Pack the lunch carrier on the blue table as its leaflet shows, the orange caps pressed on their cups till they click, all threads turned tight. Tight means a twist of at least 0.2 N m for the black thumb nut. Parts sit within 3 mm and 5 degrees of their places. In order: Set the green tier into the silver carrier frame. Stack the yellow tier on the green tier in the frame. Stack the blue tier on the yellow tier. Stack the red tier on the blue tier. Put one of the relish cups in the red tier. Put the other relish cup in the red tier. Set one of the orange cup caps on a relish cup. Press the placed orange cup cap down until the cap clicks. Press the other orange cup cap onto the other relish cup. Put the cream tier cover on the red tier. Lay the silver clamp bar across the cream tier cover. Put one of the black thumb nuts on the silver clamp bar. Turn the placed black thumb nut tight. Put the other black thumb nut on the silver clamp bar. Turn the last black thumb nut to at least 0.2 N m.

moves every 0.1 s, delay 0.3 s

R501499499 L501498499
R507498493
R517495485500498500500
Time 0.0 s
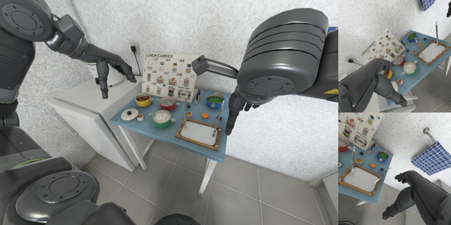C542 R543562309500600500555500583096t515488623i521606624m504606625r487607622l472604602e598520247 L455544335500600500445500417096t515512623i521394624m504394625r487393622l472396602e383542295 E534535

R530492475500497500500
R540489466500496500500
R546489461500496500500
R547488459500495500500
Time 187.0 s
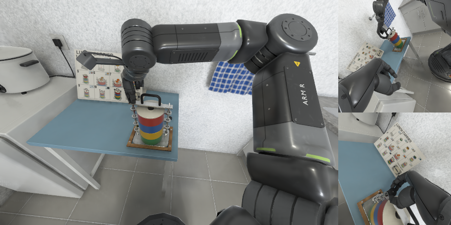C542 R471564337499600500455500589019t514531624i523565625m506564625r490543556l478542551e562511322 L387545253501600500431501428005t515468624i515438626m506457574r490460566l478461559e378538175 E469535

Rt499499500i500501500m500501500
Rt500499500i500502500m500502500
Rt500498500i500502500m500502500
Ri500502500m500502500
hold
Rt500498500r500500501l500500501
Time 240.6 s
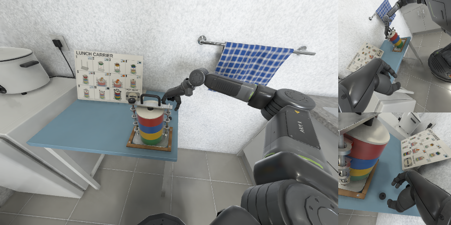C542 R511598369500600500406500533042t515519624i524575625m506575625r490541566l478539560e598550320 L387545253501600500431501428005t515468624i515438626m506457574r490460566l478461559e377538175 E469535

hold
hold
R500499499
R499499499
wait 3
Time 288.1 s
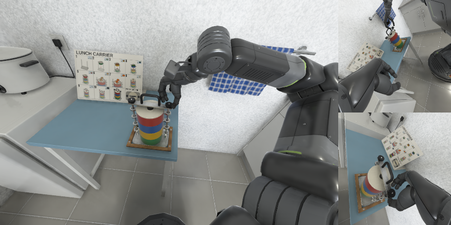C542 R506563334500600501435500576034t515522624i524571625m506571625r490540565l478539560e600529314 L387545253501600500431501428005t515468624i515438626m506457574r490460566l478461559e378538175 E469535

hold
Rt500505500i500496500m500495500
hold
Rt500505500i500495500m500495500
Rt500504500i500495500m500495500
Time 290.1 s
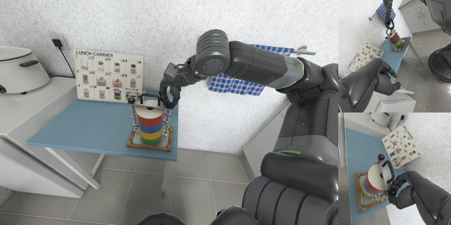C542 R506565334500600500435500576018t515530624i524563625m506563625r490540559l479539554e600529314 L387545253501600500430501428005t515468624i515438626m506457574r490460566l478461559e378538175 E469535

R501499500501545500500t505524491r500501499l500501499
R502499500501531500500e474476503
R502499501500516500500t509524492m499486494r500501499l500501499
hold
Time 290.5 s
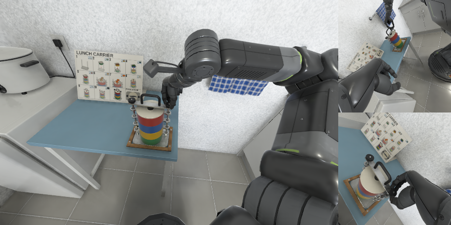C542 R506565334500600500464500593018t511530624i524563625m506564625r490541557l479540552e594522315 L387545253501600500431501428005t515468624i515438626m506457574r490460566l478461559e378538175 E469535

R503499500t512524491i498490497r499502499
hold
R502499500500495500500t506514496i499494498m500492497r500501500
R502499500500484500500t499501500i499499500m500499500r501499500
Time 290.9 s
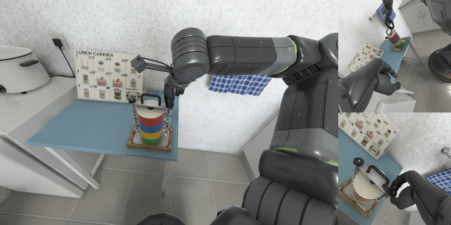C542 R506564334500600500492500600018t510530624i524562625m506564625r490542556l478541551e588516316 L387545253501600500431501428005t515468624i515438626m506457574r490460566l478461559e378538175 E469535

R502499500500479500500t498499500i499500500m500501500
Rt499499500i500501500m500502500r500499500
R502499500500494500500t499499500i500502500m500503500
Rt499498500i500502500m500503500
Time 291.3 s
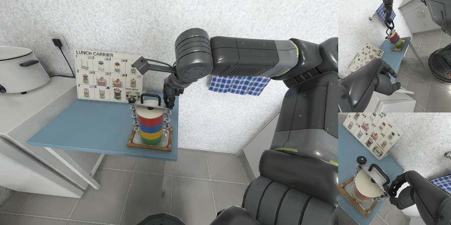C542 R506564334500600500480500598020t511528624i524563625m506564626r490542556l478542551e590518316 L387545253501600500430501428005t515468624i515438626m506457574r490460566l478461559e378538175 E469535

Rt501494500i499507500m500505500r500499503l500499501
Rt503495500l501498505
Rt504497500i500504500r500499507l500499504
Ri500501500l500499503
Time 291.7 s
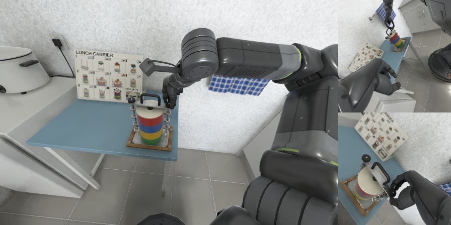C542 R506564334500600500471500596025t510526624i524566625m506568625r490542556l478541551e593521315 L387545253501600500431501428005t515468624i515438626m506457574r490460566l478461559e378538175 E469535

Rr500499504l500500502
Rt501500500r500500502
Rr500500502l501500502
hold
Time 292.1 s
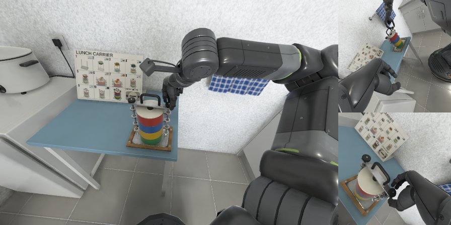C542 R506564334500600500471500596034t514522624i524571625m506571625r490540562l478540555e593521315 L387545253501600500431501428005t515468624i515438626m506457574r490460566l478461559e378538175 E469535

Rr500500502l500500502
Rl500500502
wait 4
R501500499
hold
hold
R501500500
hold
hold
R500499500500478500500
R500499500500458500500e528528493
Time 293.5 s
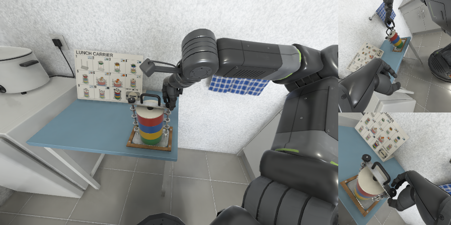C542 R506565334500600500471500596034t515522624i524571625m506571625r490540566l479539559e593521315 L387545253501600500430501428005t515468624i515438626m506457574r490460566l478461559e378538175 E469535

R502499501500462501500
R502498501
hold
hold
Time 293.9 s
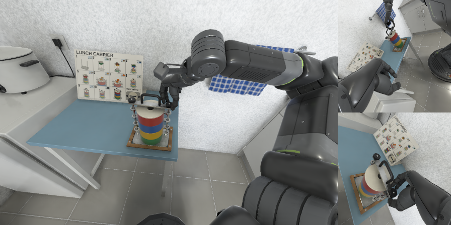C542 R506565334501600500448501585034t515522624i524571625m506571625r490540566l479539559e598526314 L387545253501600500431501428005t515468624i515438626m506457574r490460566l478461559e378538175 E469535

hold
hold
hold
Rt500505500i500495500m500495500
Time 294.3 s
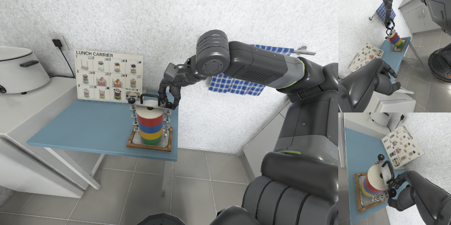C542 R506565335500600500435500576034t515522624i524571625m506571625r490540566l479539559e600529313 L387545253501600500431501428005t515468624i515438626m506457574r490460566l478461559e378538175 E469535

hold
Rt500505500i500495500m500495500
Rt500504500i500495500m500495500
Rt500499500i500495500m500495500
Ri500497500m500495500
Rt501505499i499497499m500498499
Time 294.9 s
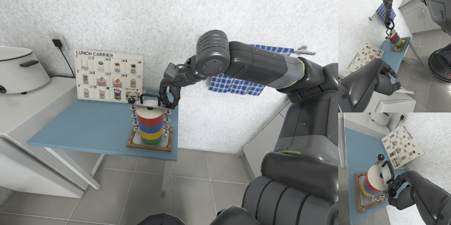C542 R506565335500600500435500576025t515526624i524566625m506566625r490540566l479539559e600529313 L387545253501600500431501428005t515468624i515438626m506457574r490460566l478461559e378538175 E469535

Rt502518495i498492497m500493496r500500498l500500498
Rt503528491i498487495m499489494r500500497
Rt503530489i498485495m499486494l501500497
Rr500500497
Rr500500497l501501498
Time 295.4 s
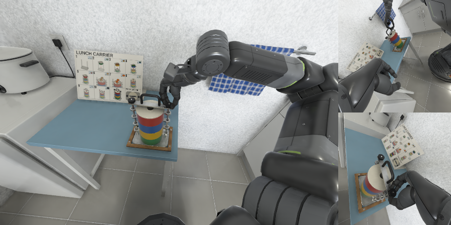C542 R506565335500600500435500576020t515527624i524563625m506562625r490540566l479540559e600529313 L387545253501600500431501428005t515468624i515438626m506457574r490460566l478461559e378538175 E469535

Rl500500498
Rr500500497l500500498
hold
R501499500500501500500r499500497l500501498
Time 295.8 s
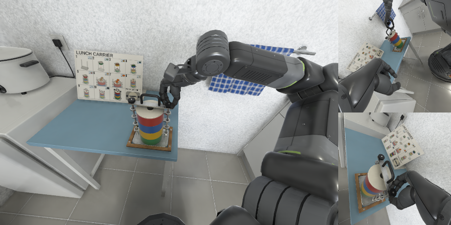C542 R506565335500600500435500576018t514529624i524562625m505562625r491540561l479540555e600529313 L387545253501600500431501428005t515468624i515438626m506457574r490460566l478461559e378538175 E469535

R501499500500515500500
R501499499500530500500
R501499500501528500500t505528489r500501499l500501498
R500499500t507525491i497486495m500488494r500501499
R501499500500504500500t509526491m500487494r500501499
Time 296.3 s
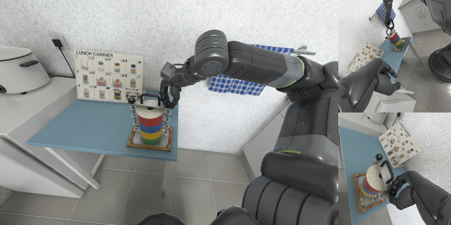C542 R506565335500600500440500580018t514529624i524562625m505562625r490540558l479541553e600528314 L387545253501600500430501428005t515468624i515438626m506457574r490460566l478461559e377538175 E469535

Rt510528490i497486495r500501499
Rr500502499
R501499500500504500500t511528489e496494499
R501499500500511500500e491488500
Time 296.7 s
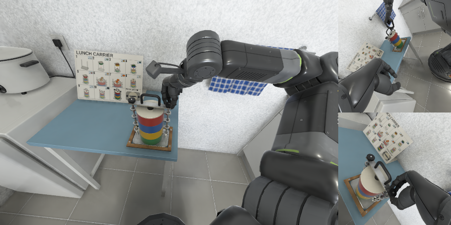C542 R506565335500600500461499592017t510530624i524562625m506562625r490541557l478542551e595524315 L387545253501600500430501428005t515468624i515438626m506457574r490460566l478461559e378538175 E469535

R501499500500514500500
hold
R500499500500504500500t513528489i497485494
R501499500
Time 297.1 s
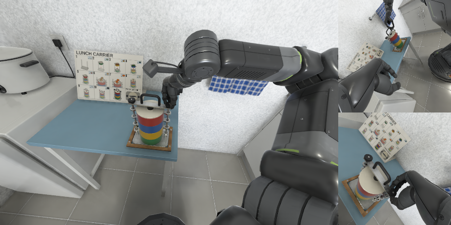C542 R506565335500600500466500594017t510530624i525562625m506562625r490542556l478542551e594522315 L387545253501600500430501428005t515468624i515438626m506457574r490460566l478461559e378538175 E469535

Rt515528489i496485494
hold
R500499500500505500500
R501499500500512500500
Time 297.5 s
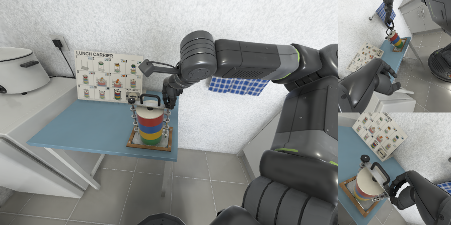C542 R506565335500600500474499597017t509530623i525561625m506562625r490543556l478542551e592520315 L387545253501600500431501428005t515468624i515438626m506457574r490460566l478461559e378538175 E469535

R500499500500514500500t515529488
R500499500500510500500
hold
hold
